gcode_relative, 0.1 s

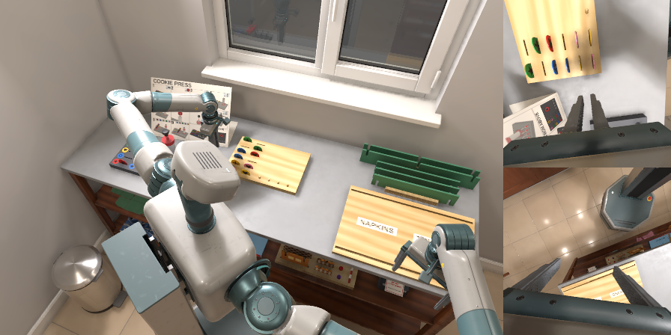R 470 -393 333, 0 0 -100, 0 100 0, 128. L 417 594 118, -1 0 -100, -85 -52 1, 17. Base. Camera -101 -451 1330, 36 53 -77, 80 -60 -4

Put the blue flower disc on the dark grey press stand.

T2 G91 G1 X22.5 Y-5.3 Z0.3
